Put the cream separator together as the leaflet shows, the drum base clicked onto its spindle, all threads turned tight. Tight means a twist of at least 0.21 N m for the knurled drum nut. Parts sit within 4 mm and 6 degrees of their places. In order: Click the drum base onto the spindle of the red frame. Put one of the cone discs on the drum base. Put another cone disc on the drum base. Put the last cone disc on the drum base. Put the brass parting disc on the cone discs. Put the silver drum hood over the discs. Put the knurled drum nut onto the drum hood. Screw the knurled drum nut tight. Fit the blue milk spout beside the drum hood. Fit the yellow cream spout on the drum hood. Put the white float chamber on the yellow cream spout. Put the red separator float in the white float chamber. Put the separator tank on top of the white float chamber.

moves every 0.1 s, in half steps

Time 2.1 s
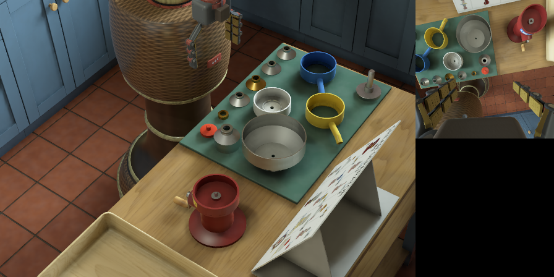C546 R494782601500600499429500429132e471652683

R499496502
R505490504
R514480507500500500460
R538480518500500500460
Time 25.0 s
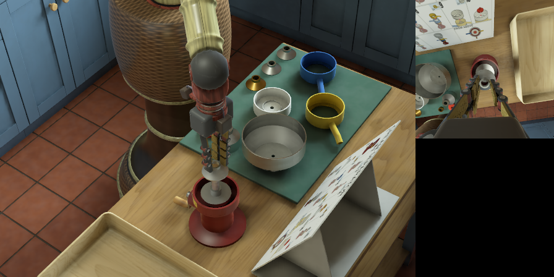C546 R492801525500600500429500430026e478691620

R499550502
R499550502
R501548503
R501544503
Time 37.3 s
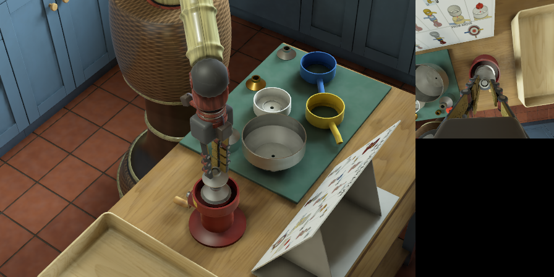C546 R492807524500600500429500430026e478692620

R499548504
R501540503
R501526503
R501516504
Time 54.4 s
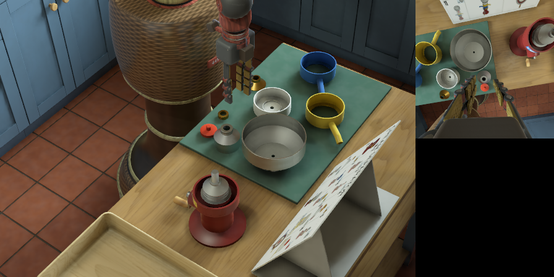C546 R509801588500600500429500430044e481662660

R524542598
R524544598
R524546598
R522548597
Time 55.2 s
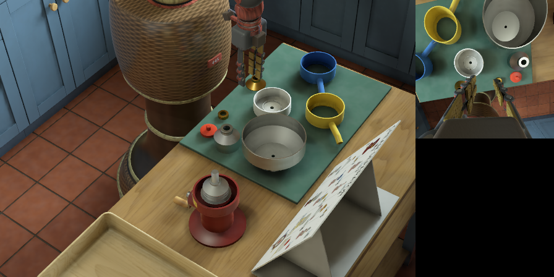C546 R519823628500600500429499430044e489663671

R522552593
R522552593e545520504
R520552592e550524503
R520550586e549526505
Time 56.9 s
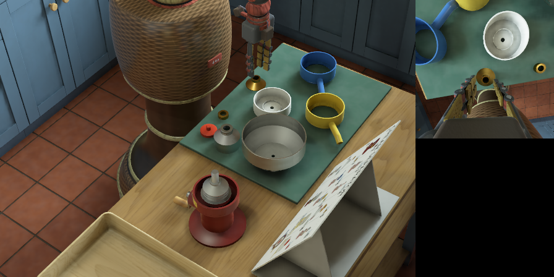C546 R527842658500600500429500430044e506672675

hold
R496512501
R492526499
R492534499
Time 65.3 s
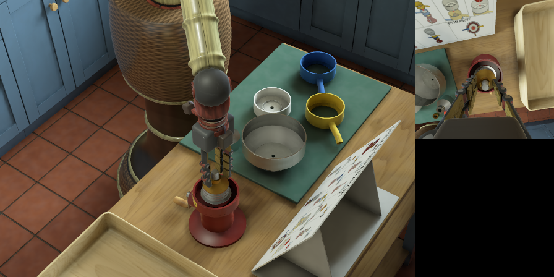C546 R492812525500600501429500430040e478695618

R501458504500498500514
R501434515
R503428533500500500500
R509432558
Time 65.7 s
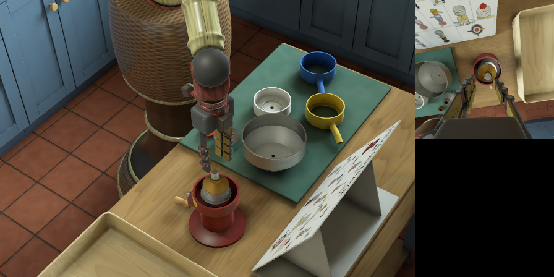C546 R493799529500600500429500429050e478688623

R512450585
R514474603
R514492609
R515512612
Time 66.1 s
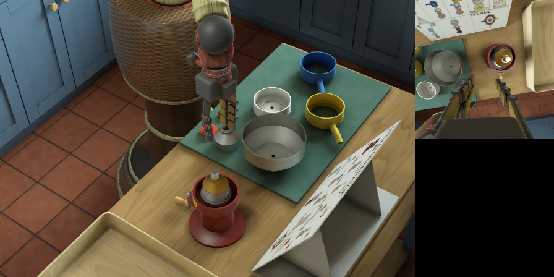C546 R496796550500600499429499429054e478674638

R514522609
R513532605
R514540603501500498500
R513550598
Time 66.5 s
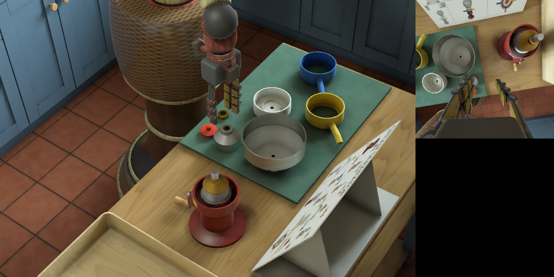C546 R499804572500600499429500429054e479668649

R511558593
R509568586
R510576578
R509580563
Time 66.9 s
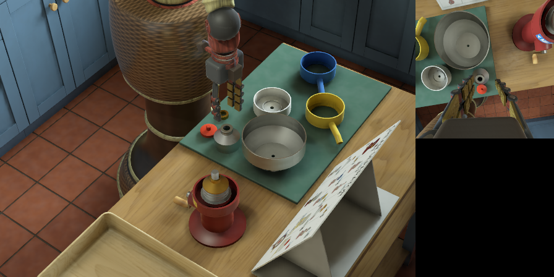C546 R501819589500600500429500429054e481668653

R505580546
R502564530
R500542517
R499518508
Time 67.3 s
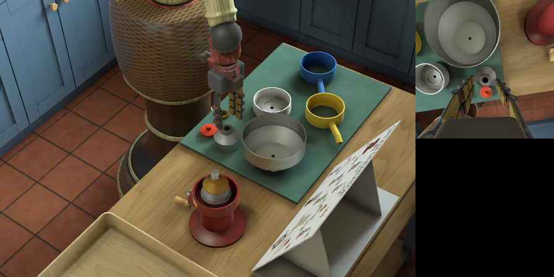C546 R502832594500600500429500429054e484674648

hold
hold
hold
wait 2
R500498500
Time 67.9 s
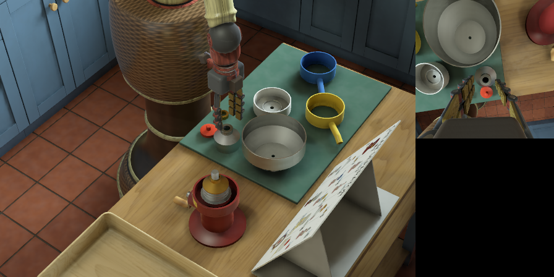C546 R502832594500600500429500429054e484675647

hold
hold
hold
R497512503
R495528502499500502500
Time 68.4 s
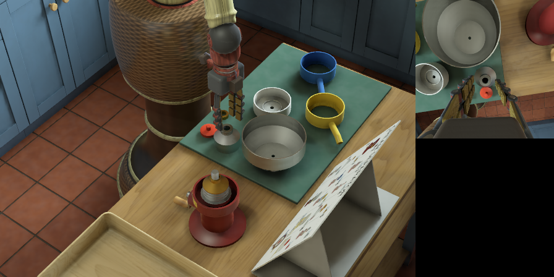C546 R502833594500600500429500429054e484675647

R495536502
R497530501500500500476
R499518504
R499506504
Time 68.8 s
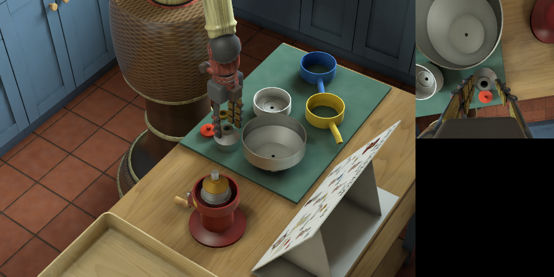C546 R501840594500600500429500429054e485680643

R501500504
hold
hold
hold
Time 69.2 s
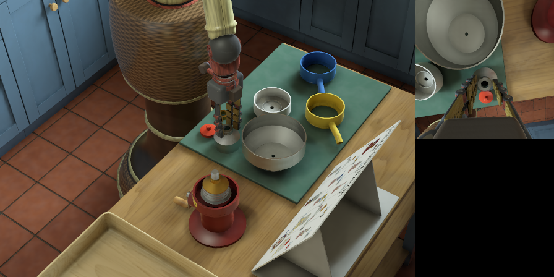C546 R501841594500600500429500429036e486680642

R499496502
hold
hold
R499480502
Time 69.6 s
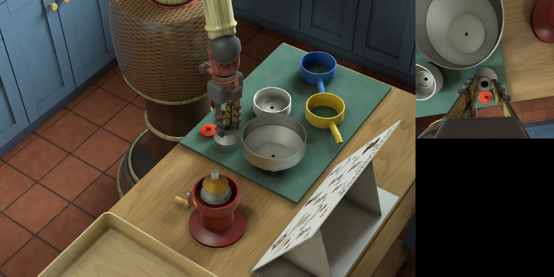C546 R501841594500600500429500429035e486680642

R499458502
R499430502
R501412503
R500398500
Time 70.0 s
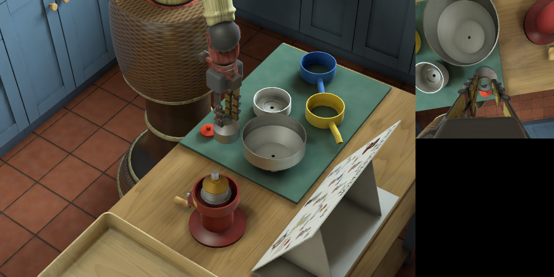C546 R501828594500600500429500429035e483672650

R499394496
R497396478
R495404460
R493416438
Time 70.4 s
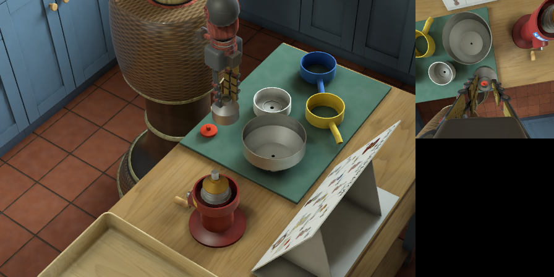C546 R500808590500600500429500429035e479663660

R492426423
R490438411
R488444409
R487452406
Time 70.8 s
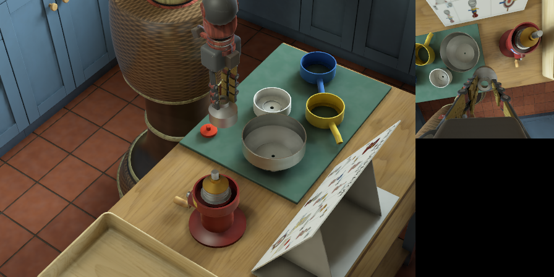C546 R498794572500600501429501429035e478664654

R487456406
R486464403
R487468402
R487476400
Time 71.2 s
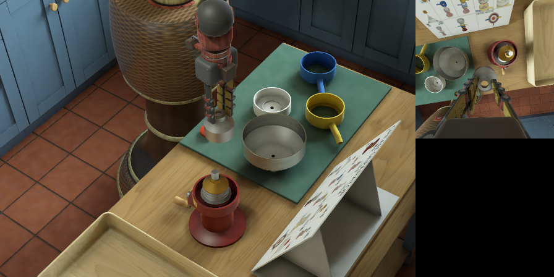C546 R495787551500600501429501430035e477670642

R487482400
R488492404
R490500416
R492508440
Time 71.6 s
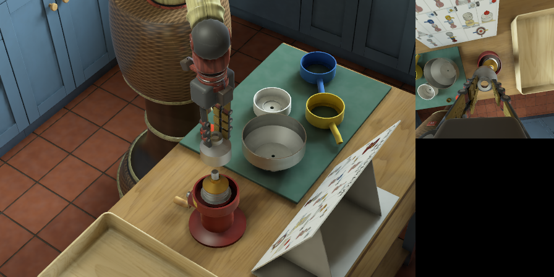C546 R493786530500600501429501430035e477682628

R496512464
R498506489
R500498500
hold
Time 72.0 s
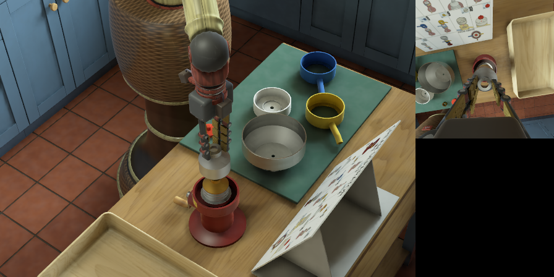C546 R492788524500600500429500430035e477686624

hold
hold
hold
R499510504
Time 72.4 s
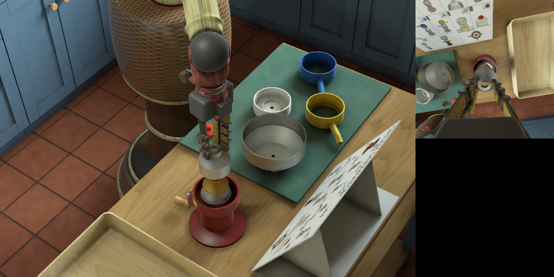C546 R492788524500600500429500430035e477686624

R499524504498500499500
R499540504
R499546502
R501550504
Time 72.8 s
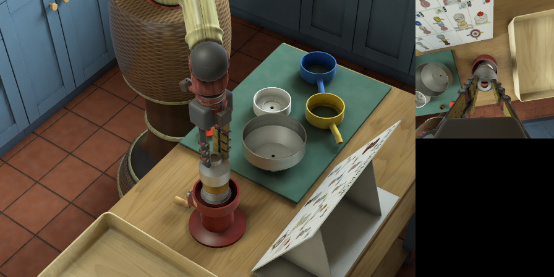C546 R492796524500600500429500430035e477689622

R501548504
R501544504
R499540504
R499530504
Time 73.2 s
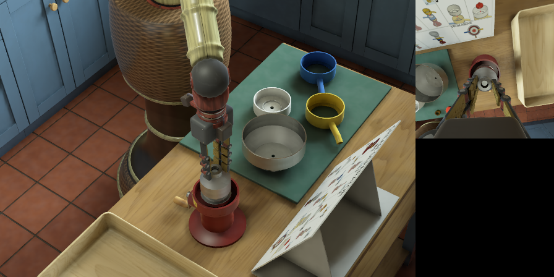C546 R492807524500600500429500430035e478693620

R499518502
R501506503
R501500504500500500515
hold
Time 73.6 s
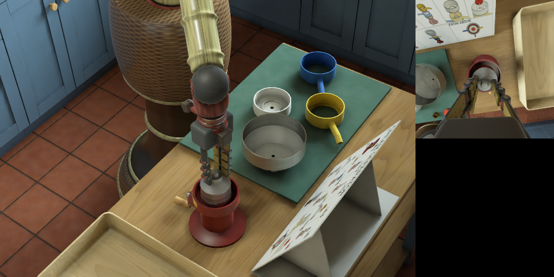C546 R492810525500600500429500430035e478694619

hold
hold
hold
hold
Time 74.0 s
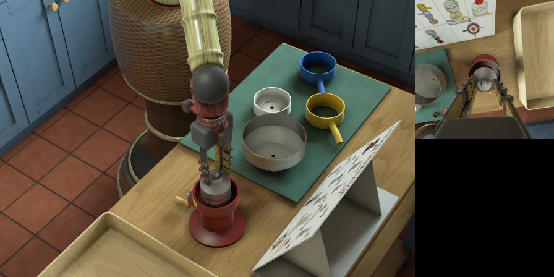C546 R492810525500600500429500430047e478694619

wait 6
R501496504
hold
hold
hold
R499478504
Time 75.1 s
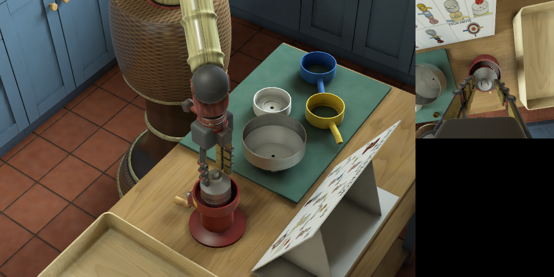C546 R492810525500600500429500430050e478694619

R500458506
R501440515498496499500
R502442530500490500500
R503458556500486500500
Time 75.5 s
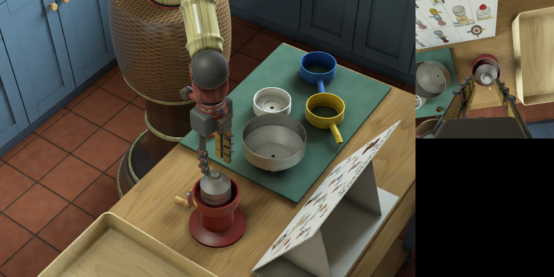C546 R492801527500600499431500427050e477688623

R506480583502484501500
R506504602502482501500
R506520608500482500500
R507534611500480500500
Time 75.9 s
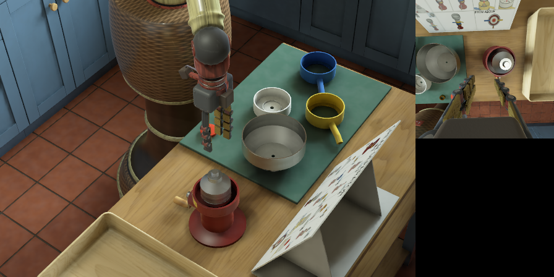C546 R493801547500600499441499419050e477677636

R508538607502480501500
R507544605502480501500
R505546604503480499500
R505548604503480499500
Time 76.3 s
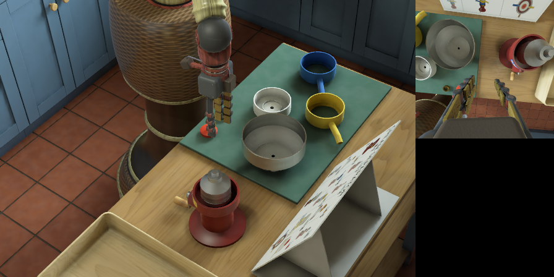C546 R495811569500600499454499411050e478671646

R506550602502482501500
R506552600500482500500
R506554600500480500500
R506554600502480501500
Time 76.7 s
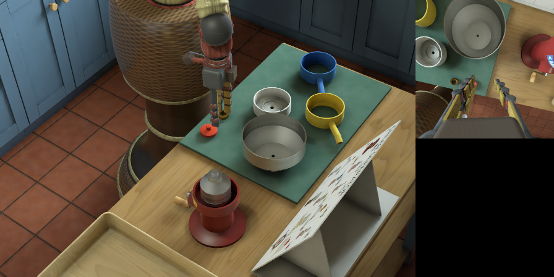C546 R497823589500600499467499406050e480670652

R507556598503480499500e518508502
R506558596501480498500e520512499
R504560595500482500500e520518497
R503558591500482500500e523524495
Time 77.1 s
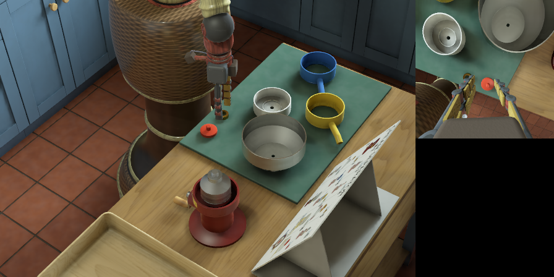C546 R498836610500600500481500402050e483672653

R505552580501484498500e524524494
R504538561501488498500e520522490
R501526539502492501500
R500510519
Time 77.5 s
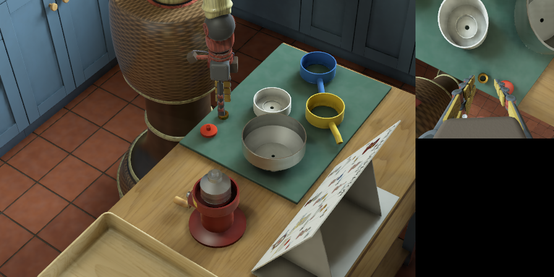C546 R499845623500600500490500400050e487676651

R499502508500498500500
hold
hold
hold
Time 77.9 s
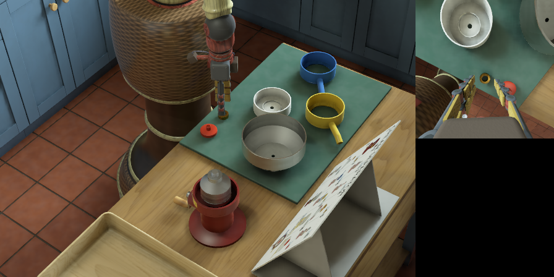C546 R499846624500600500491500400050e488676652

hold
R498498499
R498500499
hold
R500498500
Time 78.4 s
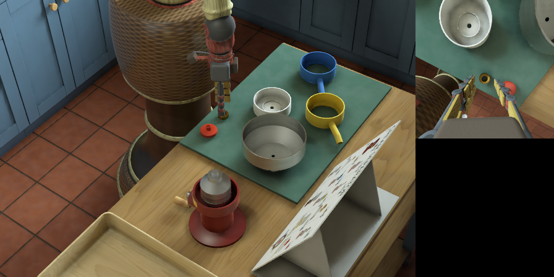C546 R499846623500600500491500400050e488677651

R500496500
hold
R499506502
R501520503501500498500
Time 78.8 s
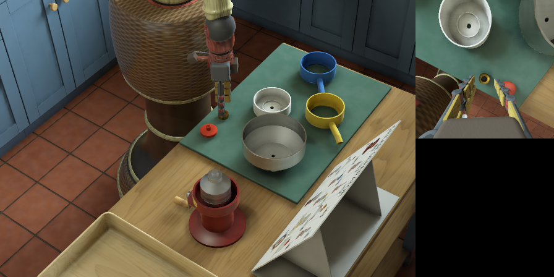C546 R499846623500600500491500400050e488677651

R504532501
R502534501
R499526504500500500460
R499512502500500500460
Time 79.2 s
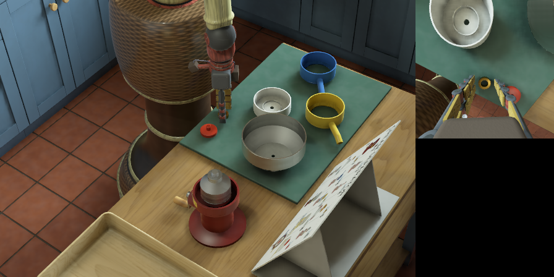C546 R500854623500600501491501400050e490683646

R499502502498500499460
hold
hold
R499496502500500500460
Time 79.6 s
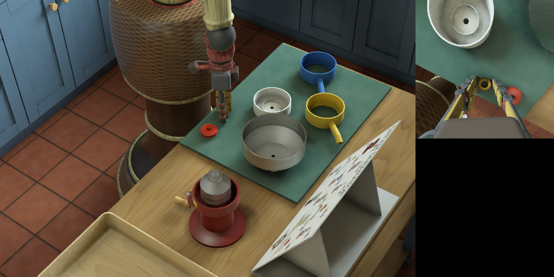C546 R500854623501600500491500400037e490683645

R499496502500500500463
hold
hold
R498482499500494500500
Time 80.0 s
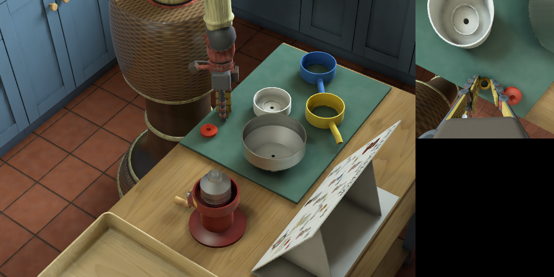C546 R500854623500600500491500400029e490682646

R499464497500488500500
R498438487500480500500
R498422476500472500500
R497414461502466501500
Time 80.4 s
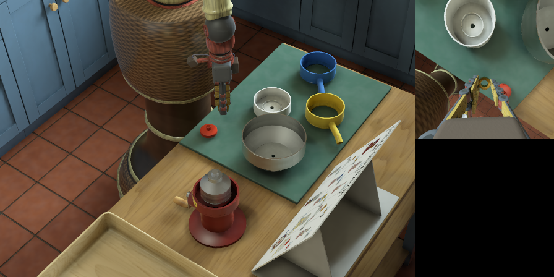C546 R499843620501600500505500400029e486675652

R496414447502464501500
R497416433500462500500
R494422428500462500500
R494428423500462500500
